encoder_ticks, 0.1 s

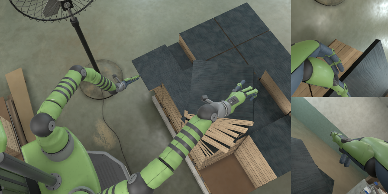R joints -2 48 27 50 106 -35 -149, 931 -162 1221, 48 -9 -87, 88 13 46, 0, tips 73 112 91, 22 80 122, 5 84 130. L joints 52 90 12 69 -14 -35 121, 681 561 482, 99 7 -13, 15 -37 92, 52, tips 15 -7 146, 23 -74 144, 6 -75 144. Torso joints 449. Camera 410 -478 2505, 11 39 -91, 90 -44 -8
2026,2592,2356,2614,3256,1646,351,0,73,112,91,22,80,122,5,84,130,2637,3068,2182,2829,1891,1652,3420,52,15,-7,146,23,-74,144,6,-75,144,449

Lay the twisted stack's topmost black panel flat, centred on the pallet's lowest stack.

2025,2593,2356,2614,3256,1646,350,0,73,112,91,23,80,121,5,84,130,2616,3058,2180,2776,1916,1736,3417,52,15,-7,146,23,-74,144,6,-75,144,449
